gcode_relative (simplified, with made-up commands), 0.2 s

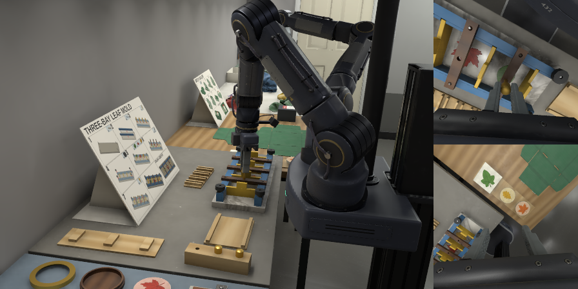R 242 -562 312, 0 0 -100, -71 -71 0, 57. L 310 -76 96, 0 0 -100, -36 93 0, 17. Base. Camera 187 1147 570, 16 -94 -31, -98 -18 3

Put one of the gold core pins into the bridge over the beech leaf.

T2 G91 G1 X-0.7 Y0.0 Z-4.6 A0.0 B0.0 C0.0 S0.0
